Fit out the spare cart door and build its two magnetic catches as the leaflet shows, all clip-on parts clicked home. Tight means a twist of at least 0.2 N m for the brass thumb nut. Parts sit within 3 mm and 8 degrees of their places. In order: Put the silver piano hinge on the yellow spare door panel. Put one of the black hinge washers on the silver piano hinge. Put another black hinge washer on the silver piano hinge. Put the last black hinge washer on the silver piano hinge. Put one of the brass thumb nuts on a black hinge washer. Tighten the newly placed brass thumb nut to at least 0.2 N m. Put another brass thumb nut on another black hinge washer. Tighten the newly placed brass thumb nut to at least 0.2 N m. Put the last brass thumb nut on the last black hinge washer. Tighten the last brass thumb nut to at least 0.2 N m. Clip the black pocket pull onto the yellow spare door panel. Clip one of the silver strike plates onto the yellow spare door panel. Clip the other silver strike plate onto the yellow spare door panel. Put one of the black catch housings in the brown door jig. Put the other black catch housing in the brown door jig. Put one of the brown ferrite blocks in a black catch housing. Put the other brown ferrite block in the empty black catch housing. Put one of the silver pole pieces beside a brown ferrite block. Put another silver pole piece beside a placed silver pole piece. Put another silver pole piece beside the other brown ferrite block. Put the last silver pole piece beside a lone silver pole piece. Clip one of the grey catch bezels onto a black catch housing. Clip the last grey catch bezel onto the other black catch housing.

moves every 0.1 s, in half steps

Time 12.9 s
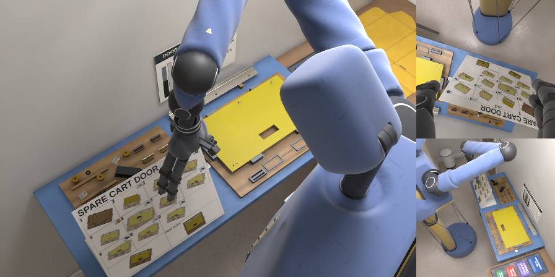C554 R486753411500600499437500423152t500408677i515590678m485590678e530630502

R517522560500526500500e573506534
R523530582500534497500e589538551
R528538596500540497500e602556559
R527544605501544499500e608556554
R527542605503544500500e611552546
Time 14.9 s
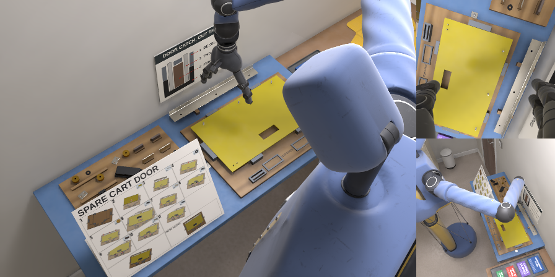C554 R514799522503600495422505562152t500408677i515590678m485590678e611672523

R520554585503536500500e504526502
R511566554503524500500e486530505
R506574527e478530506
R500578508504502502500
R497568497504500502500
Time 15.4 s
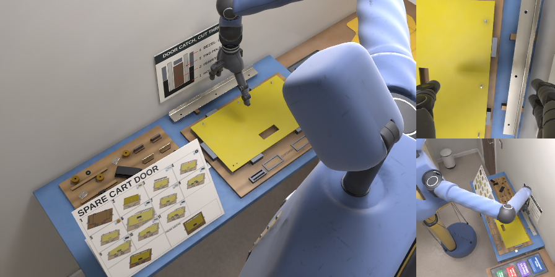C554 R519820540503600495439506579152t500408677i515590678m485590678e608679524

R496548496e486536502
R497526494
R499508496
hold
hold
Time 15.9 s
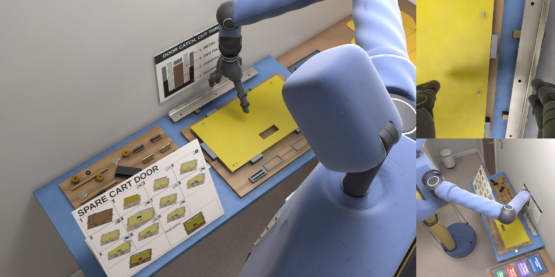C554 R518828540503600496439505579152t500408677i515590678m485590678e607684525

hold
hold
R499496496
R499494493
hold
hold
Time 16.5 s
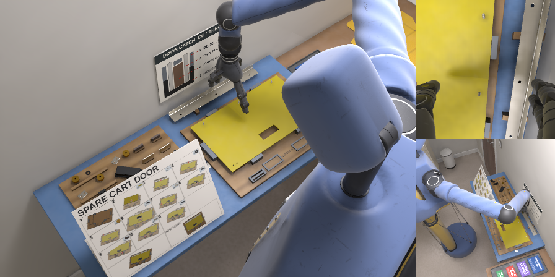C554 R518828539503600496439505579152t500408677i515590678m485590678e607684525

R500496497
hold
R499500499
R493512507500502500500
R488520514
R488522514
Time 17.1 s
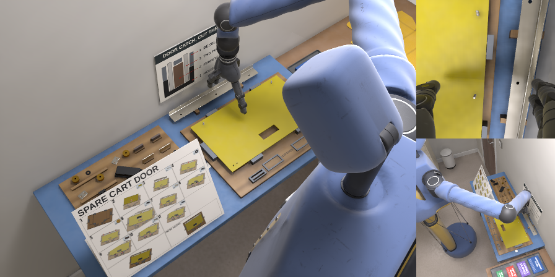C554 R516831541503600496439505579152t500408677i515590678m485590678e604685525

R488522511
R491518508
R496512504503502500500
R502508496
R508506488500500500500
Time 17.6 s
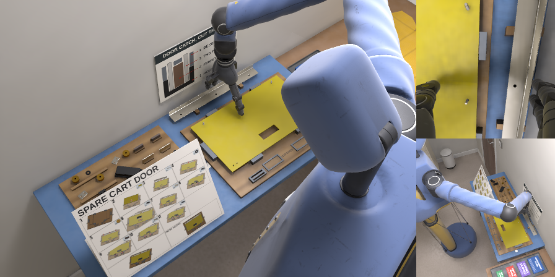C554 R515836543503600497440504580152t500408677i515591678m485591678e600688525

R512502481
R515500475
R518498475e523514496
R517496477i500497501m500497501e523516496
R511488485e511506498
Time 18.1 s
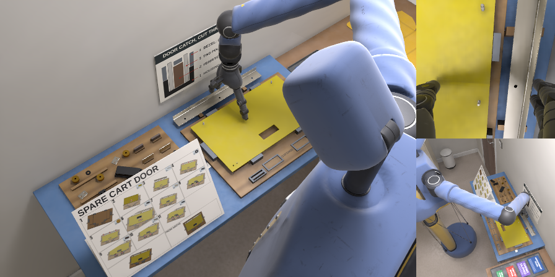C554 R518836538502600497440504580152t500408677i515592677m485592677e606690525

R503478495i500497501m500497501
R500468497i500499501
R500468494m500500501
R502480496i500501500m500501500
R500492497
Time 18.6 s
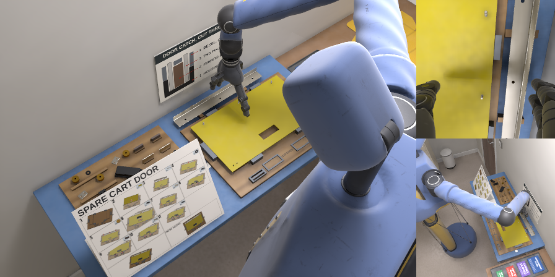C554 R519830538503600496440505580152t500408677i515590679m485590678e609688524

hold
hold
R500496497t500506500i500494500m500494500
R500494497t500512500i500488500m500488500
R500492497t500511500m500489500
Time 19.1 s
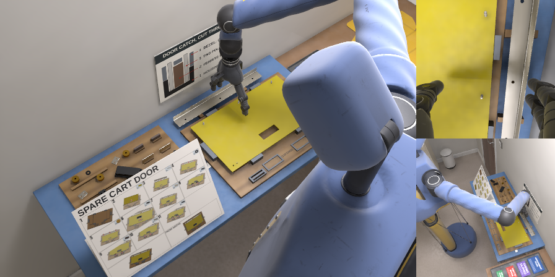C554 R519830538503600496440505580142t500417677i515581679m485581679e609688524

Rt500510499i500490499m500490499
R499494499t500507499i500490499m500490499
R497494503501500501500t500506500i500489500m500489500
R497494503t500506500i500489500m500488500
R497494503t500507500i500488500m500488500
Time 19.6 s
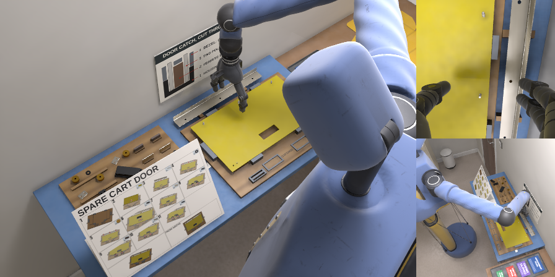C554 R518829539502600496440504580115t500428677i515566678m485565678e609688524

R497494503t500508500i500489500m500488500
R497494503t500508500i500488500m500488500
R497494503t500508500i500488500m500488500
R497494503503500500500t500508500i500488500m500488500
R498496504t500509500i500488500m500488500
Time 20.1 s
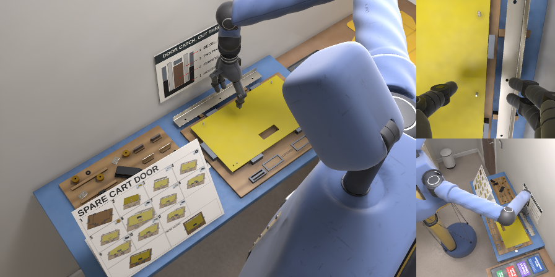C554 R517829540502600497440503580085t500440677i515548678m485547678e608687524

R498496504501500501500t500510500i500488500m500488500
R497494503t500510500i500488500m500488500
R497494503t500511500i500488500m500488500
R497496503501500501500t500512500i500488500m500488500
R497496503t500512500i500488500m500488500
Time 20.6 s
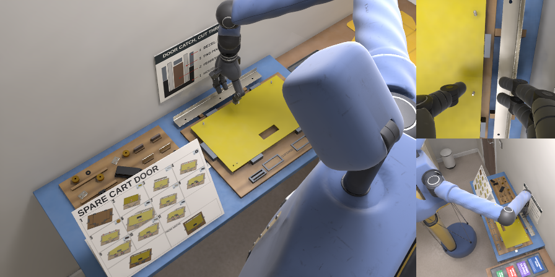C554 R517828542501600498440502580055t500454677i515532678m485531678e608687524

R497496503503500500500t500512500i500488500m500488500
R497496503t500512500i500487500m500488500
R497496503501500501500t500512500i500494500m500495500
R498496504t500512500i500494500m500495500
R498496504501500501500t500512500m500497500
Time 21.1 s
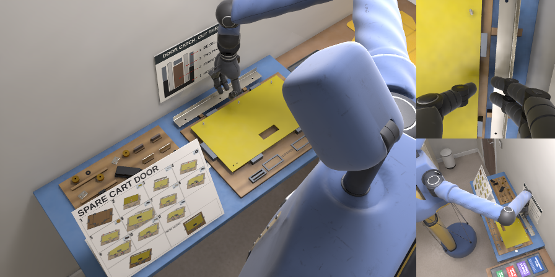C554 R516828544500600499440501580020t500475677i515517678m485518678e608687524

R497496503504500502500t500503499i500496499m500496499
R497496503t500511495i500490496m500489496
R497496503501500501500t500502500i500499500m500499500
R497496503501500501500t500510497i500494498m500494498
R497496503503500503500t500515495i500490496m500491496
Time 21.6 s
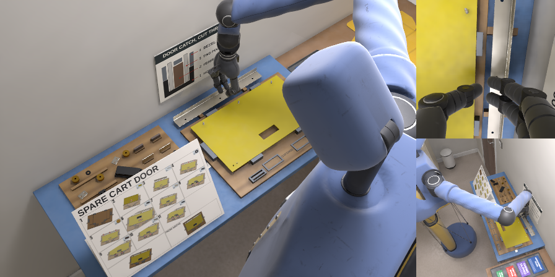C554 R515828546499600501440498580003t500485674i515511676m485511676e608688524

R497496503t500498501i500502501m500503501
R499498501503500500500t500494504i500507503m500507503
R497498503503500500500i500509503
R497498503503500503500
R497498503503500503500
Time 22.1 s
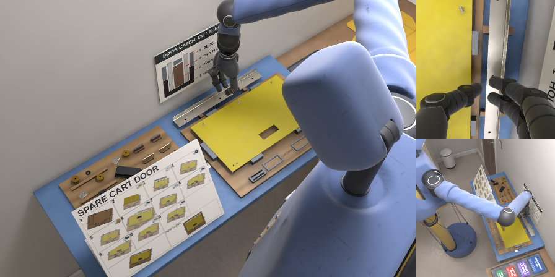C554 R514828547497600503440496580010t500483677i515515678m485515678e609688524

R499498501
R497496503504500502500
R497498503
R497498503503500503500
R497498503503500503500
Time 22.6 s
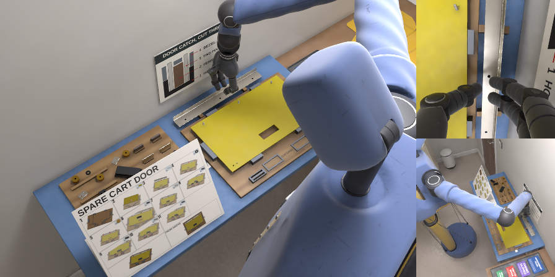C554 R513829549496600505440493580010t500483677i515515678m485515678e609688524

R498498504503500503500
R497500503504500502500
R497500503504500502500e496496501
R497498503503500503500e500498500
R497498503503500503500
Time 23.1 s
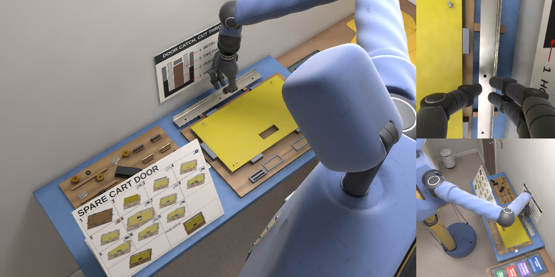C554 R512829551493599508440489579010t500483677i515515678m485515678e610688524

R500498503504500502500
R500500503504500502500
R497500503503500503500
R497500503503500503500
R497500503504500502500
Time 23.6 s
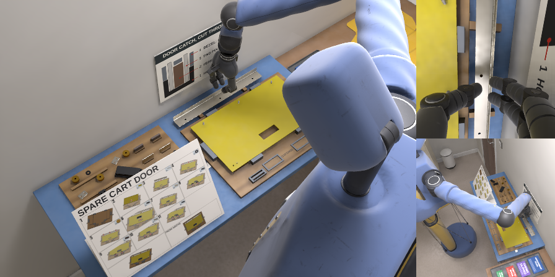C554 R511830552492599511440486579010t500483677i515515678m485515678e611689524

R497500503505500503500
R499500501504500504500
R500500503503500503500
R497500503504500502500
R497500503505500503500
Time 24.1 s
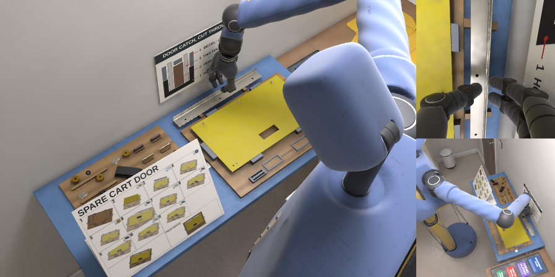C554 R510831554489598515441481578010t500483677i515515678m485515678e611689524

R497500503504500504500
R497498503504500504500
R497498503
hold
R500498497501500501500
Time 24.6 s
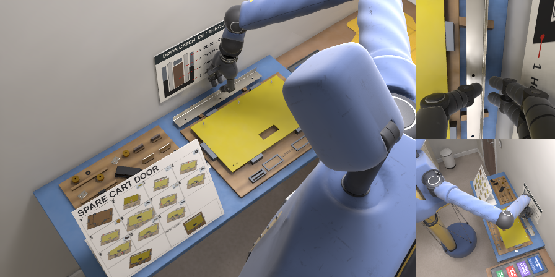C554 R510832555487598517441478578010t500483677i515515678m485515678e613690523

hold
hold
R500504500501498499500
R500514503501496499500
R500518503
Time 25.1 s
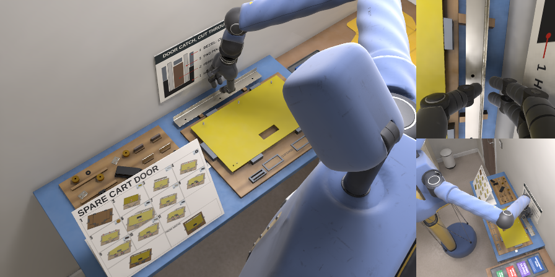C554 R510834556487598518440478577010t500483677i515515678m485515678e612691523

R500518500
R500516497
R500516497e489504502
R502514496
R500512497
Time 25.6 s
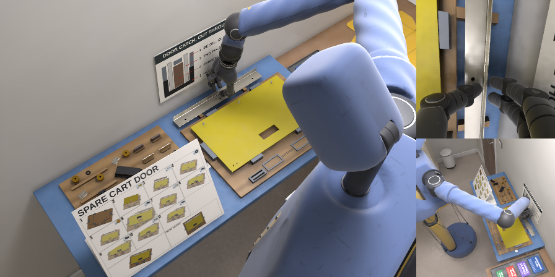C554 R510839556486597518440478577010t500483677i515515678m485515678e610692524

hold
hold
hold
Rt500505500i500496500m500494500
hold
Ri500496500
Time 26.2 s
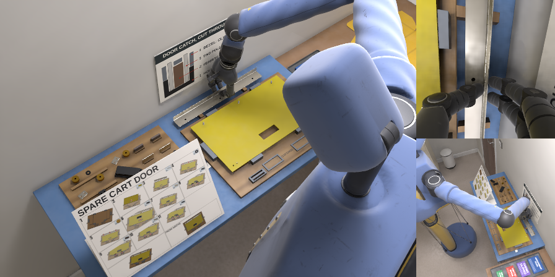C554 R510840556486598518440478577005t500486676i515514678m485513679e609693524

R500500497t500504500i500495500m500499499
Rt500501500
Rt500499500i500499500m500498499
Rt500509496i500492496m500489496
Rt500520490i500484492m500480492
Rt500527484i500478488m500476488
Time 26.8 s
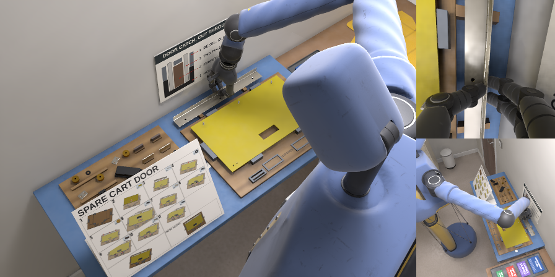C554 R510841556486598518440478577000t500491675i515509677m485509678e609693524

hold
R500494497t500526485
R500492497497500500500
R500490497496500498500
R499486499497500497500
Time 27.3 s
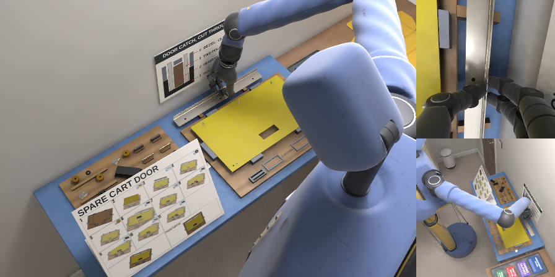C554 R510840556488598516440480577000t500491675i515509677m485509677e609693524

R499484499497500497500
R499486499497500497500
R500484497497500497500
R500476497496500498500
R500472497
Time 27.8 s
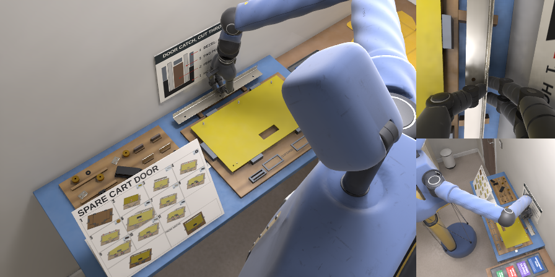C554 R510836557490599513439483578000t500491675i515509677m485509677e608691524

R500474497499500499500
R500480497
hold
R500494497
hold
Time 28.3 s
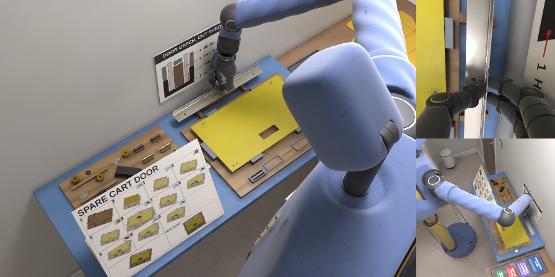C554 R510834557490599513439484578000t500491675i515509677m485509677e608690524

hold
R513492499
R527488500
R540486502
R547484501
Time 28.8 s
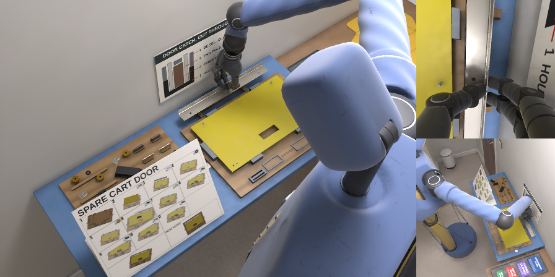C554 R516833557490599513439484578000t500491675i515509677m485509677e614690523

R545486487e536496492
R537490469e529494493
R524492467
R517494474
R507494483
